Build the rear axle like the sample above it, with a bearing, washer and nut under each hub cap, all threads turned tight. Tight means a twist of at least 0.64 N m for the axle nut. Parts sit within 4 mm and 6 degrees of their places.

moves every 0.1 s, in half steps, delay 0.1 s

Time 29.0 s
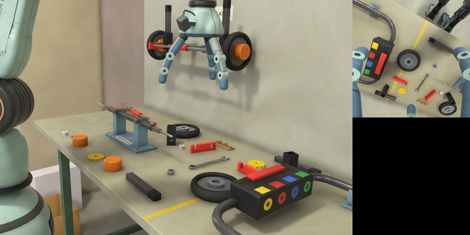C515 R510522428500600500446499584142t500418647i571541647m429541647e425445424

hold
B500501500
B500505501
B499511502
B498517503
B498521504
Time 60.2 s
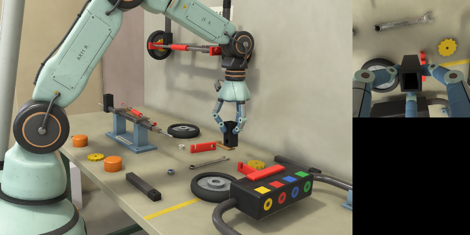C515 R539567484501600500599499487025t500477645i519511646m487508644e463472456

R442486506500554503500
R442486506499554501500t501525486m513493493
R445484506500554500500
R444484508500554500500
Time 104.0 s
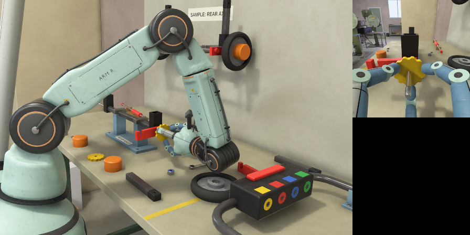C515 R491578502440502580570550551041t500471645i524513645m476513646e493498452

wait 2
R499500501t500516494i480489491m520489490
R500500500t500511496i486492494m514492493
R501500499t500500499i498499499m502499498
Rt500492501i508505501m492505501
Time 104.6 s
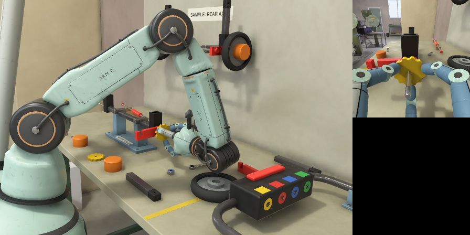C515 R491578502440502580570550551041t500471645i524514645m476514646e493498452

Rt500490501i510506501m490506501
R500500500i511507502m490507502
Ri506503501m495503501
R503500497t500499500i502501500
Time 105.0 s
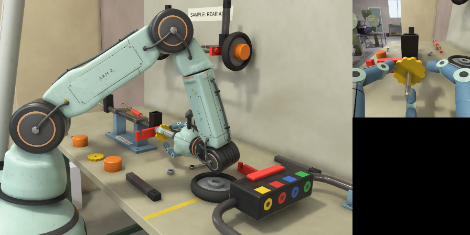C515 R492578502440502580570550551061t500461646i533519647m467519647e493498452

R512500484
R523500467
R530500459497500497500
R528498461494500497500
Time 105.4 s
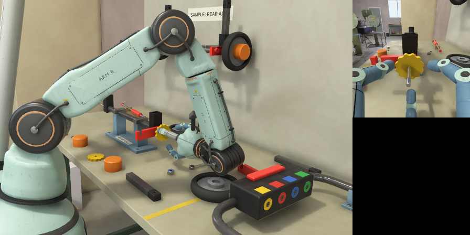C515 R495578497440502580570550551063t500461646i534519646m466520647e494498450

R519496474490500493500
R511498485487500491500
R504498493491500492500
R501500499
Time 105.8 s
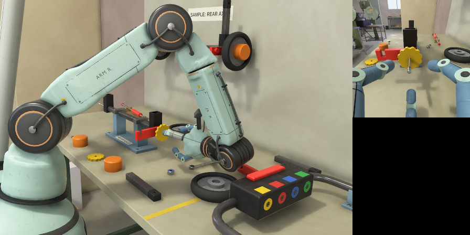C515 R499578492440511580573550547063t500461646i534519646m466520647e493496446

hold
hold
R504494490495500490500t500494500i505503500m495503499
R509488476491498478500t500482500i516509500m484509499
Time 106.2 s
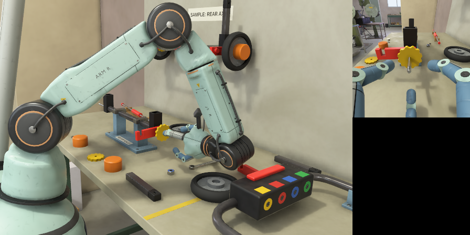C515 R499578492441513579574549547063t500461646i534519646m466520647e493495446

R513482463485496467500t500471500i525515500m475515500
R517480456480494460500t500464500i532519500m468518500
R517478453480490457500t500475500m476514499
R520480453479488455500i514508499m486508499
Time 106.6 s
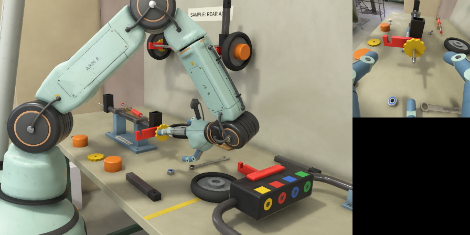C515 R502575483445538574583534545130t500426647i563536648m437536648e484485443

R523484453479486455500t500495499
R524490457477484457500t500498500
R527498459476482458500
R528504461475482460500
